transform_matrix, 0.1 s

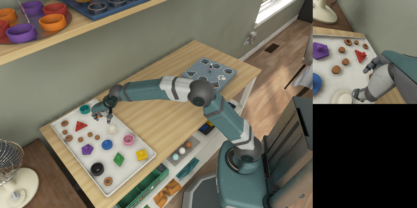R 745 -49 81, -1 0 -100, 100 -9 -1, 30, tips 15 16 124, 15 78 125, 6 43 74. Base. Camera 315 545 898, 17 -67 -72, -97 -22 -2
matrix: 0.087 0.996 -0.007 0.745 0.996 -0.087 -0.004 -0.049 -0.004 -0.007 -1.000 0.081; gripper: 0.030; thumb: 0.015 0.016 0.124; index: 0.015 0.078 0.125; middle: 0.006 0.043 0.074
base: 0.000 0.000 0.000

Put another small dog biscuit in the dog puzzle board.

matrix: 0.035 0.999 0.002 0.785 0.999 -0.035 -0.001 -0.009 -0.001 0.002 -1.000 0.078; thumb: 0.015 0.015 0.124; index: 0.015 0.079 0.125
